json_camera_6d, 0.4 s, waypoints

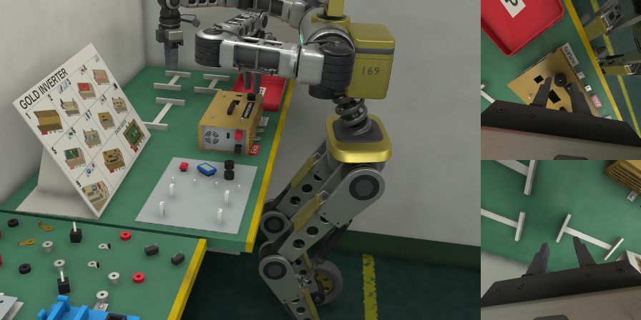R -227 -317 1767, -3 88 47, 44 44 -78, 47. L 35 -222 1653, -3 87 48, 57 41 -71, 36. Base. Camera 710, 3 -88 -48
{"right": {"position": [-0.227, -0.317, 1.767], "rotation": [0.895, -0.186, 0.406, 0.445, 0.438, -0.781], "gripper": 0.047}, "left": {"position": [0.035, -0.222, 1.653], "rotation": [0.822, -0.254, 0.510, 0.569, 0.414, -0.711], "gripper": 0.036}, "base": [0.000, 0.000, 0.000]}

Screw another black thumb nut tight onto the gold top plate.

{"right": {"position": [-0.227, -0.317, 1.766], "rotation": [0.895, -0.186, 0.406, 0.445, 0.438, -0.781], "gripper": 0.047}, "left": {"position": [0.008, -0.154, 1.514], "rotation": [0.703, -0.317, 0.637, 0.710, 0.359, -0.605], "gripper": 0.040}, "base": [0.000, 0.000, 0.000]}
